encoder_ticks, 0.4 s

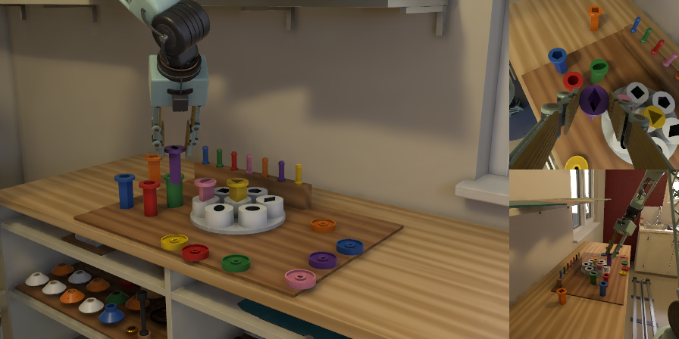R joints 67 22 111 32 69 -136, 400 -460 1087, 34 45 -82, 78 -62 -2, 49. Torso joints 43. Base. Camera -573 -1493 1423, 75 61 -27, 63 -78 0
2816,2303,3308,2408,2836,501,49,43,0,0,2048

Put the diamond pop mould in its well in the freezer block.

2809,2305,3287,2503,2754,645,40,43,0,0,2048
